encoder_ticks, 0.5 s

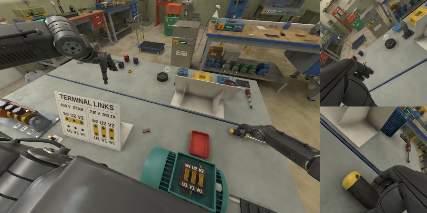R joints 62 47 -97 59 65 -25 33, 604 -370 16, -6 0 -100, 100 -2 -6, 42, tips 13 11 104, 18 67 105, 3 66 105, -10 67 102, -23 69 92. L joints 8 109 4 124 84 -64 53, 443 369 404, 0 0 -100, -98 -21 0, 81, tips 13 10 103, 18 -89 104, 3 -90 105, -11 -90 102, -24 -88 86. Torso joints 812. Base. Camera 126 26 678, 61 21 -77, 33 -94 0
2755,2579,942,2722,2792,1760,2423,42,13,11,104,18,67,105,3,66,105,-10,67,102,-23,69,92,2136,3289,2091,3464,2999,1320,2647,81,13,10,103,18,-89,104,3,-90,105,-11,-90,102,-24,-88,86,812,0,0,2048

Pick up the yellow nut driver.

2746,2578,947,2729,2739,1749,2494,42,13,11,104,18,67,105,3,66,105,-10,66,102,-23,69,92,2136,3289,2091,3464,2999,1320,2647,81,13,10,103,18,-89,104,3,-90,105,-11,-90,102,-24,-88,86,812,0,0,2048
